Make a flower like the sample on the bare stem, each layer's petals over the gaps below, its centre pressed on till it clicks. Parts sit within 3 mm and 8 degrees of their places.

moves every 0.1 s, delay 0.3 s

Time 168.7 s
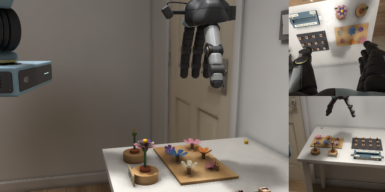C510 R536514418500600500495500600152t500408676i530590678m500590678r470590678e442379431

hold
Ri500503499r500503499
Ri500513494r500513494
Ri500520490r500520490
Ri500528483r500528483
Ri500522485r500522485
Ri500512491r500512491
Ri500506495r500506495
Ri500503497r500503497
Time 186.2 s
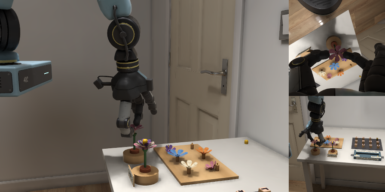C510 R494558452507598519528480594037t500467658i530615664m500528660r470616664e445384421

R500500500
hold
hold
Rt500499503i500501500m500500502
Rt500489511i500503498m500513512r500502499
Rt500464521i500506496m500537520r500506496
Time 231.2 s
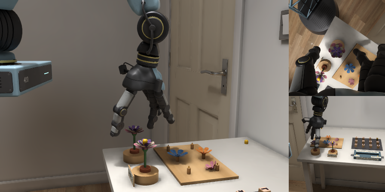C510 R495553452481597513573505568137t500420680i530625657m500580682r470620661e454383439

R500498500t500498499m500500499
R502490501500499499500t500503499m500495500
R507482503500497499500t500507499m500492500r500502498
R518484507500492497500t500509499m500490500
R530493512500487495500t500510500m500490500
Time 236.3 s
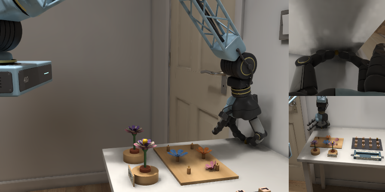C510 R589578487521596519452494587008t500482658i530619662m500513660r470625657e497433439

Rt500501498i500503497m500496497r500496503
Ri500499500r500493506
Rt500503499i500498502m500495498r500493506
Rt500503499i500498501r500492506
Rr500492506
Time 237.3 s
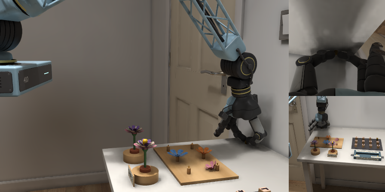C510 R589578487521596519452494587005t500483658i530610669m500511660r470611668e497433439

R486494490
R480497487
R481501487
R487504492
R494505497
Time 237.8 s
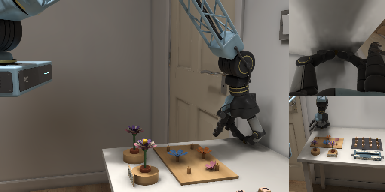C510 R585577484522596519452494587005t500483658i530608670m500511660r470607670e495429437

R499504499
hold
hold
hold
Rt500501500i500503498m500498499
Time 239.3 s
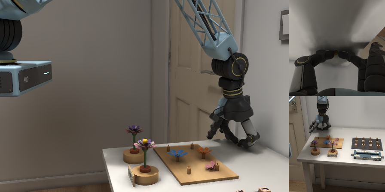C510 R581578482521596519452494587015t500478658i530610669m500517660r470611668e494428435

Ri500509492r500505496
Ri500509492r500504496
Ri500509492
R500500500499500501500i500505496
R500499500497499504500i500504496
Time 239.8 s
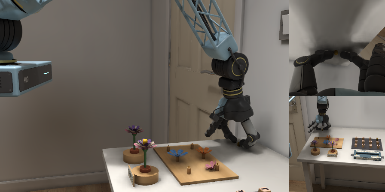C510 R581578482521596519452494587018t500478658i530619662m500519661r470623659e494428435

R501499501494499507500i500502498
R502499501492500510500
R502500502491500511500
R502500501492500511500
R501501500493499509500
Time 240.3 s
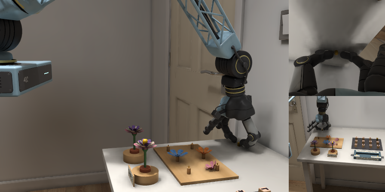C510 R581578482513598512452496587018t500478658i530625657m500519661r470624657e496429440

R501501500495499506500
R501501500497500503500
hold
R500500500499500501500
hold
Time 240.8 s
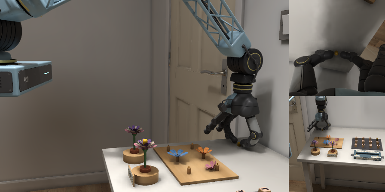C510 R581578482500600502451498587018t500478658i530625657m500520661r470624657e500434447

hold
Rt500502499m500497499
Rt500505499m500494499
hold
Rt500504500m500495500
Rt500503500m500495500
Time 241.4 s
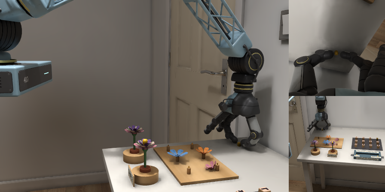C510 R581578482499600501451498587016t500479658i530625657m500518660r470624657e500434448

Rt500503500m500495500
Rt500499500m500499500
Rt500501499i500496503m500497498r500497503
Rt500501498i500493506r500493506
Rt500503498i500493506m500496498r500493506
Rt500503499i500492506r500492506
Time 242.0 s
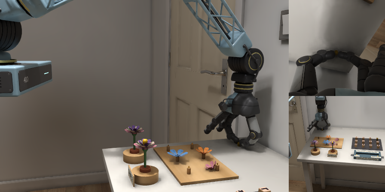C510 R581578482499600501451498587006t500483658i530625657m500512661r470624657e500434448

Ri500492506r500492506
Ri500492506r500492506
Ri500492505r500492505
R500496500
R500488500
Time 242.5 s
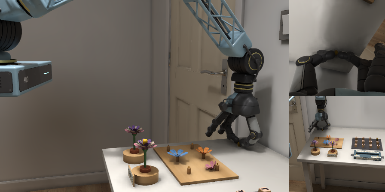C510 R581578482499600501451498587005t500483658i530613666m500512660r470614666e500434448

R495479498i500498501r500498501
R486474495
R473474490500498500500
R463474487500497500500
R456474485500497500500
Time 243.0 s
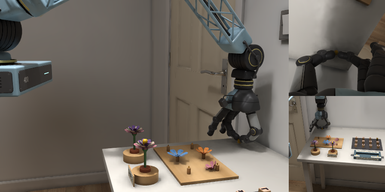C510 R580573481499600501451498587005t500483658i530606670m500512660r470606670e497428447

R454473485501497501500
R453474485501497501500
R453474485500497501500
R452475485500497501500
R452475484500497501500
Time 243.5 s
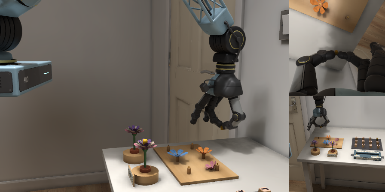C510 R560560475500600502447498585005t500483658i530606671m500512660r470606670e482408440

R452480483500497502500
R450487483500497502500
R448494484501496501500
R448497483501496501500
R448500482500497501500
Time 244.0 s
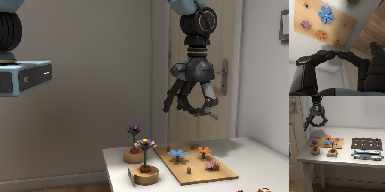C510 R533548466499600501442498582005t500483658i530606671m500512660r470606670e464391436

R448503482500497501500
R449506483500497501500
R452507484500497501500
R460507487500497501500
R471506491
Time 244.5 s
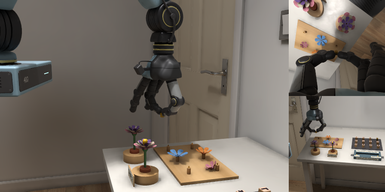C510 R509548458499600502438498578005t500483658i530606671m500512660r470606670e449382433

R483504494500499501500
R493502497
hold
hold
R500500501
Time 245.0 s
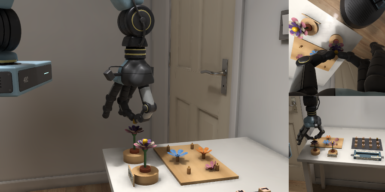C510 R493551452498600502435497576005t500483658i530606671m500512660r470606670e444379432

hold
hold
R500505500
R501510499
R501511499
R501507499499500499500
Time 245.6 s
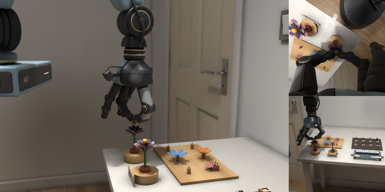C510 R493551453498600502435497576005t500483658i530606671m500512660r470606670e445380432

R500503500
R500501501
hold
hold
hold
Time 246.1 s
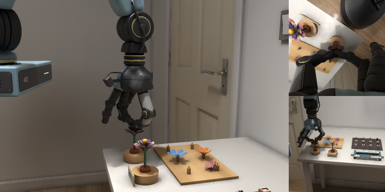C510 R494555452499600501435498576005t500483658i530605671m500512660r470606670e448381433

hold
hold
hold
hold
Rt500502499m500497499
Rt500501500m500499500
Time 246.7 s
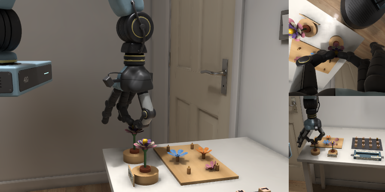C510 R494555452499600501435498576005t500483658i530605671m500512660r470606670e448381434

Rt500499500m500501500
R500498500
R500495500
R500492500i500507496m500502500r500507496
R500491499t500501500i500513492m500502500r500512492
R500494499i500514490r500514490
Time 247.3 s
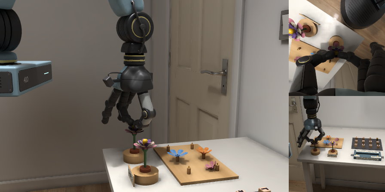C510 R494554452499600501435498576006t500483658i530605671m500512660r470606670e447381433

R500497500i500511491r500511491
Rr500508494
Ri500503497r500505496
Ri500507494
Rt500504500m500496500
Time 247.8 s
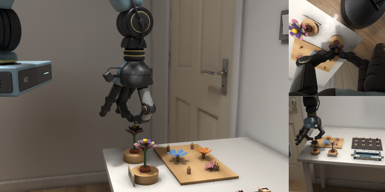C510 R494551452499600501435498576008t500483658i530618663m500514660r470622659e445379433

R500501500t500505500m500495500
Rt500505500m500495500
Rt500504500m500495500
R500501500t500501500m500499500
R500502500t500504497i500499501m500491495r500501499
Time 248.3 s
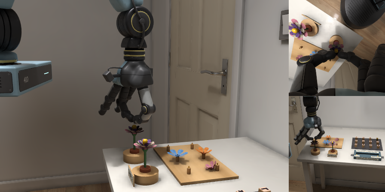C510 R494552452499600501435498576001t500487658i530623658m500511660r470622660e445380433

R500504500t500506496i500492506m500489493r500494505
R500505500t500503498i500490508m500495497r500489509
R500507500t500501499m500498499r500492506
R500508500t500500499i500492506m500499499r500498501
R500510500t500504498i500495503m500492496r500504497
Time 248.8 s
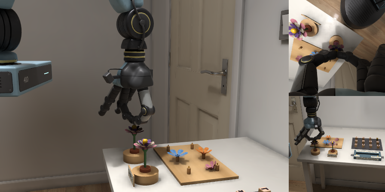C510 R494553452499600501435498576000t500489657i530619662m500507659r470618663e447380433

R500513499t500511494m500481489
R500515499t500517490i500496502m500472481r500504497
R499518500i500492505r500499500
R499518500t500516493i500492505m500473484r500497502
R499517500i500492505m500473486
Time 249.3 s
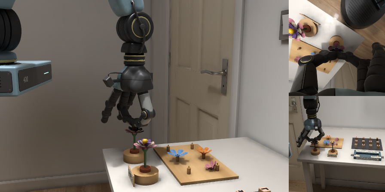C510 R494555452499600501435499576000t500490654i530610668m500508656r470612667e449382434

Ri500494503r500501499
Ri500495502
hold
R499514500t500514496m500474488
R499504500t500505502i500508496m500487499r500509494
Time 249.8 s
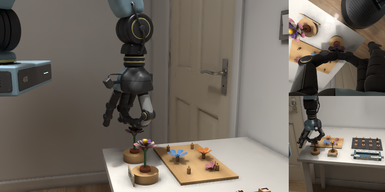C510 R494556452500600501435499576000t500491652i530599675m500508654r470605672e450382434

R499492500t500484511i500519489m500514511r500518487
R497482499t500474513i500518489m500532514r500515489
R494473496t500474511i500516489m500533511
R487467489t500476506i500513490r500505496
R482465484t500486502r500505495
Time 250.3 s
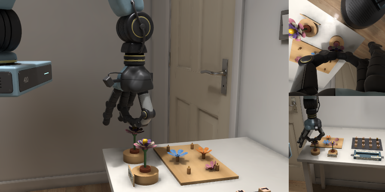C510 R494553452499600501435498576003t500485658i530609669m500511661r470613667e445380433

R479467481m500503500r500505496
R480470483r500505496
R485478487
R490485491r500505496
R496493496r500504496
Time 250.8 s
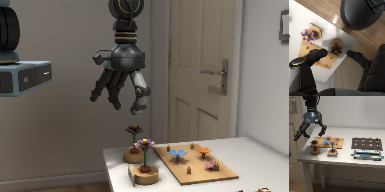C510 R486537446499600501435499576059t500458667i530625657m500540669r470618663e423370435

hold
hold
hold
hold
hold
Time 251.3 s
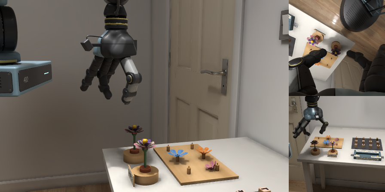C510 R483531443499600501435498576060t500457667i530625657m500540669r470624658e417368437

hold
hold
hold
hold
hold
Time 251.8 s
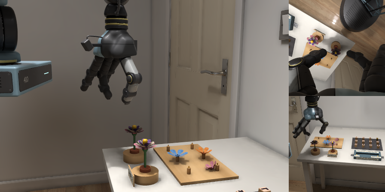C510 R483532443499600501435498576060t500457667i530625657m500540669r470625657e418368437

hold
hold
hold
hold
hold
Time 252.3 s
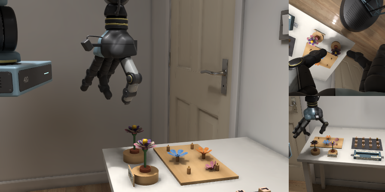C510 R483532443499600501435498576060t500457667i530625657m500540669r470625657e418368437

done
